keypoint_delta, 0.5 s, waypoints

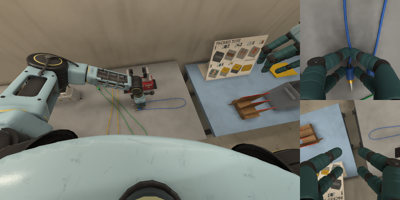R 383 240 238, 0 100 0, -100 0 7, 24, tips 19 -20 131, 19 20 131, -19 20 131, -19 -20 131. L -59 636 282, 5 100 1, 15 0 -99, 0, tips 18 4 131, 19 -6 131, -19 -13 130, -19 12 130. Base. Camera 1509, 0 90 43, 100 0 0

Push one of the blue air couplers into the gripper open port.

R500500499504500501495500501t500501499i500500500m500500500r500500500 L487456496494500495508501494t500471479i500541465m500540469r500460470 B500500500
